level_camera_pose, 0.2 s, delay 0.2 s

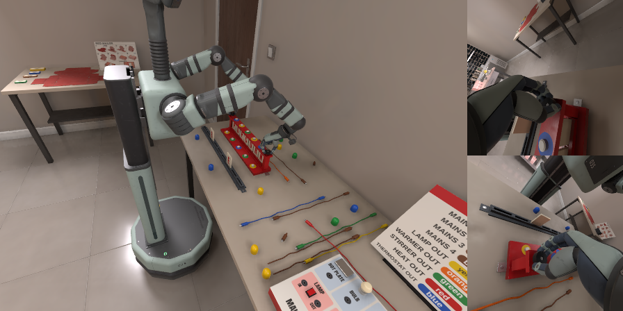R 208 589 838, 0 100 0, -96 0 29, 19, tips 11 23 104, 20 53 105, 5 55 105, -8 34 49. L 31 592 1243, 1 100 1, 96 0 -29, 14, tips 20 -23 104, 19 -49 103, 5 -52 103, -8 -35 48. Base. Camera 714, 4 60 80, 100 -7 0
R552647459500600500404500529019t500500500i500500500m500500500r500500500 L508648561501600501596500471014t500500500i500500500m500500500r500500500 B500500500

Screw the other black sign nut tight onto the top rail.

R552647460500600501458499591004t503514496i499493498m500492497r500501498 L508648561500600501540500409001t490476491i499506497m500508496r500500499
